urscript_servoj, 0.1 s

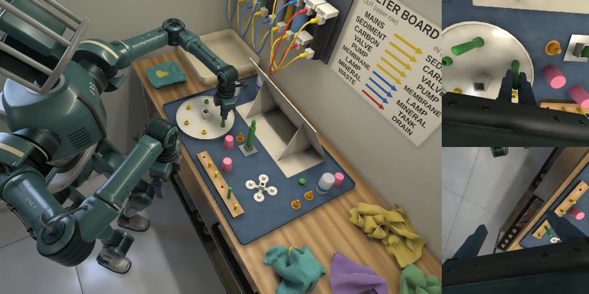R joints 105 30 -85 104 -74 98 -104, 408 -82 1095, 0 0 -100, 0 100 0, 110. L joints 87 64 -92 97 88 -85 -113, 465 350 937, 0 0 -100, 56 -83 0, 11. Torso joints 404. Base. Camera 640 -503 1877, -12 59 -80, 96 27 6
servoj([1.8362, 0.5182, -1.4914, 1.8186, -1.2928, 1.7149, -1.8112]) # right
rq_move(0) # right
servoj([1.5119, 1.1140, -1.6020, 1.6912, 1.5400, -1.4891, -1.9669]) # left
rq_move(230) # left
set_torso([0.404])
set_base([0.000, 0.000, 0.0000])

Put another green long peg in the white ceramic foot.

servoj([1.8355, 0.5158, -1.4922, 1.8142, -1.2933, 1.7152, -1.8132]) # right
servoj([1.4899, 1.1090, -1.6080, 1.6813, 1.5304, -1.4659, -1.9708]) # left
rq_move(255) # left
